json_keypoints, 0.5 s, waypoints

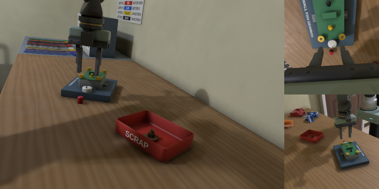R 582 273 91, 0 0 -100, 91 -41 0, 43. Camera 449 -385 256, 42 85 -32, 91 -40 14
{"arm": {"points": [581.5, 273.4, 210.8, 553.3, 286.3, 90.7, 610.5, 260.3, 90.9]}}

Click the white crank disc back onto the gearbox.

{"arm": {"points": [582.1, 269.4, 157.7, 553.5, 282.1, 37.6, 611.4, 256.2, 37.8]}}
